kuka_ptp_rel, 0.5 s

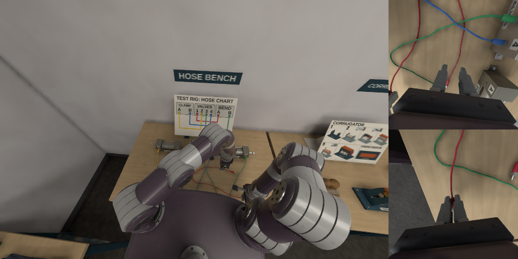R joints 28 7 92 90 -5 -9 65, 209 -267 58, 2 1 -100, 100 2 2, 10. L joints -45 72 -4 86 0 26 -44, 383 -137 77, -1 1 -100, 100 0 -1, 29. Torso joints 883. Base. Camera 17 5 903, 62 7 -78, 12 -99 0

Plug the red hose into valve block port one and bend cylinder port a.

R: PTP_REL {A1 0.88, A2 0.99, A3 -2.31, A4 2.78, A5 0.22, A6 -1.49, A7 -1.11}
R: GRIP(0.0)
L: PTP_REL {A1 -5.72, A2 13.21, A3 -5.16, A4 -22.38, A5 -0.10, A6 14.41, A7 6.78}
SET_torso({t1 -3.3})
